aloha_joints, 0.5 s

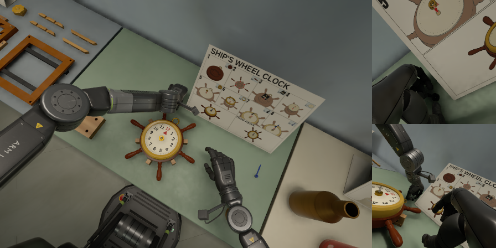R joints 44 58 -81 109 -42 -11 116, 447 -120 112, 31 50 -81, 72 42 54, 30, tips 14 16 125, 15 77 125, 6 43 74, -10 40 66, -22 39 59. L joints 74 8 -119 47 -126 41 -101, 634 102 2, -1 4 -100, -99 -13 0, 16, tips 17 -26 106, 17 -69 108, 6 -44 74, -10 -40 66, -21 -39 60. Torso joints 378. Base. Camera 302 -70 788, 30 11 -95, 50 -87 6
[1.294, 0.132, -2.069, 0.822, -2.204, 0.720, -1.769, 0.16, 0.017, -0.026, 0.106, 0.017, -0.069, 0.108, 0.006, -0.044, 0.074, -0.010, -0.040, 0.066, -0.021, -0.039, 0.060, 0.769, 1.016, -1.416, 1.902, -0.731, -0.193, 2.023, 0.31, 0.014, 0.016, 0.125, 0.015, 0.077, 0.125, 0.006, 0.043, 0.074, -0.010, 0.040, 0.066, -0.022, 0.039, 0.059, 0.378, 0.000, 0.000, 0.000]

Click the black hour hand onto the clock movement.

[1.270, 0.115, -2.070, 0.779, -2.202, 0.700, -1.780, 0.17, 0.017, -0.025, 0.106, 0.017, -0.069, 0.108, 0.006, -0.044, 0.074, -0.010, -0.040, 0.066, -0.021, -0.039, 0.059, 0.770, 1.014, -1.416, 1.899, -0.731, -0.190, 2.024, 0.31, 0.015, 0.016, 0.125, 0.015, 0.078, 0.125, 0.006, 0.044, 0.075, -0.010, 0.040, 0.067, -0.021, 0.039, 0.059, 0.378, 0.000, 0.000, 0.000]
